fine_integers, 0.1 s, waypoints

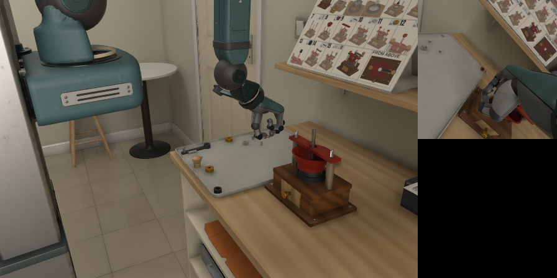R 500 11 147, 7 0 -100, 100 -2 7, 3, tips 18 33 107, 18 57 109, 6 45 65. Base. Camera -37 -667 525, 42 81 -40, 88 -48 -4
50010,1138,14748,22040,21705,836,329,1768,3257,10656,1831,5714,10862,648,4458,6472,0,0,0

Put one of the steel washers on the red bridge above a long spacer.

50179,-6922,17748,23803,19705,731,0,1823,3377,10525,1896,5232,10621,648,4460,6463,-5,0,0
